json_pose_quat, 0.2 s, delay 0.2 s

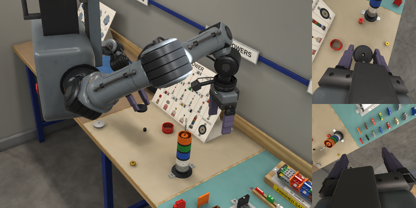R 446 -295 428, 0 0 -100, 0 -100 0, 94. L 318 195 185, 34 -59 -74, -87 -50 1, 55. Base. Camera -47 -1212 1160, 24 80 -55, 96 -28 3
{"right": {"position": [0.446, -0.295, 0.428], "rotation": [0.001, 1.000, 0.000, 0.000], "gripper": 0.094}, "left": {"position": [0.318, 0.195, 0.185], "rotation": [0.184, 0.807, -0.465, 0.314], "gripper": 0.055}, "base": [0.000, 0.000, 0.000]}

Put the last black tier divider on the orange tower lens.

{"right": {"rotation": [0.000, 1.000, 0.000, 0.000]}, "left": {"position": [0.351, 0.120, 0.238], "rotation": [0.170, 0.826, -0.431, 0.321], "gripper": 0.049}}
